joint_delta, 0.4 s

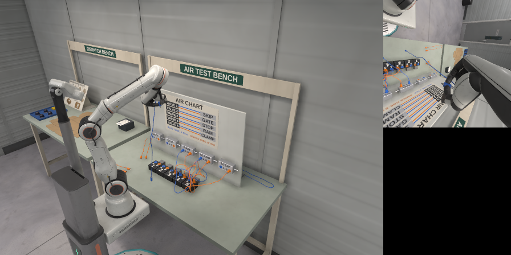R joints 34 -17 80 -71 -147 87, 416 -15 1483, 75 14 -64, -43 84 -32, 0, tips 23 51 154, 26 78 157, 9 64 88, -15 61 79, -31 60 72. Torso joints 547. Base. Camera -538 -1063 2063, 67 58 -46, 64 -77 -2

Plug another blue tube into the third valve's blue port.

R694541485667464506501t505521489i505480487m500500500r500500499l500501500 B500500500
